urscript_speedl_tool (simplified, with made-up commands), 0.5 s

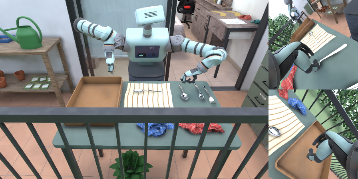R -139 496 862, 0 99 13, -3 13 -99, 7, tips 15 25 91, 15 54 92, 6 36 62. L 301 575 834, -5 100 3, 100 5 6, 9, tips 14 -24 90, 14 -55 92, 5 -37 63. Base. Camera 1468, -1 59 81, 100 2 0

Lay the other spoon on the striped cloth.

right: speedl(in_tool([-0.001, 0.000, 0.000, 0.00, 0.00, 0.00]), a=5)
right: rq_move(230)
right: set_thumb([0.000, 0.000, 0.000])
right: set_index([0.000, 0.000, 0.000])
right: set_middle([0.000, 0.000, 0.000])
left: speedl(in_tool([0.000, -0.030, -0.002, -0.10, -0.05, 0.17]), a=5)
left: rq_move(225)
left: set_thumb([0.000, 0.000, 0.000])
left: set_index([0.000, 0.000, 0.000])
left: set_middle([0.000, 0.000, 0.000])
set_base([0.000, 0.000, 0.000])
